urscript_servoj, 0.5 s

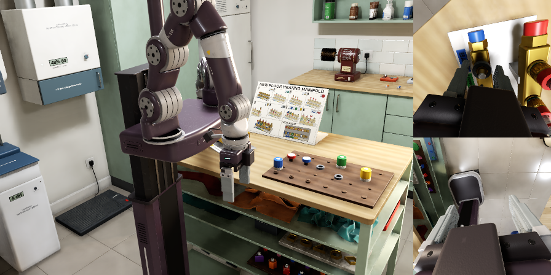R joints 13 19 11 132 0 18 -13, 328 -248 269, 0 0 -100, 0 -100 0, 94. L joints 127 89 4 29 0 53 0, -286 655 84, -5 6 -100, 80 59 0, 46. Torso joints 904. Base. Camera 693 -1024 759, -46 81 -37, 88 48 -6
servoj([0.2200, 0.3251, 0.1888, 2.3117, 0.0004, 0.3173, -0.2203]) # right
rq_move(0) # right
servoj([2.2089, 1.5618, 0.0699, 0.5072, -0.0006, 0.9230, -0.0021]) # left
rq_move(130) # left
set_torso([0.904])
set_base([0.000, 0.000, 0.0000])

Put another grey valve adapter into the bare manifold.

servoj([0.2210, 0.3252, 0.1888, 2.3116, 0.0012, 0.3172, -0.2221]) # right
servoj([2.2078, 1.5484, 0.0815, 0.5199, -0.0005, 0.9119, -0.0009]) # left
